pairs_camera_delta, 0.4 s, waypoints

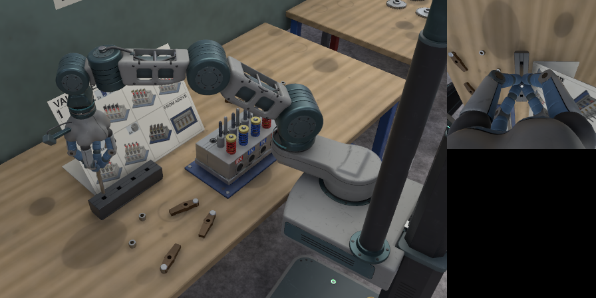R -321 33 1196, 1 75 66, -3 -66 75, 6, tips 0 -13 157, 14 0 157, 0 12 157, -11 0 157. Base. Camera 996, -1 -75 -67

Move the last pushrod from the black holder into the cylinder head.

position x=+116 y=-91 z=+21 rotation rx=+0.0 ry=+0.1 rz=-0.1 grip=-6 thumb thumb_x=+0 thumb_y=+3 thumb_z=-1 index index_x=-4 index_y=+0 index_z=-2 middle middle_x=+0 middle_y=-5 middle_z=-3 ring ring_x=+5 ring_y=+0 ring_z=-3 | base forward=+0 left=+0 turn_left=+0.0
